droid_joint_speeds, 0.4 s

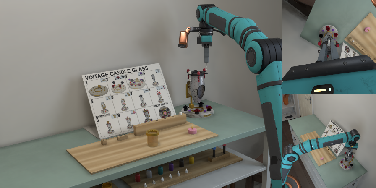R joints 8 19 63 0 98 -68, 829 -108 1082, 0 0 -100, -87 50 0, 12. Camera -759 833 1424, 90 -34 -27, -36 -93 -4

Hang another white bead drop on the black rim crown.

[0.00, -0.01, 0.05, 0.00, -0.04, 0.00, 1.00]
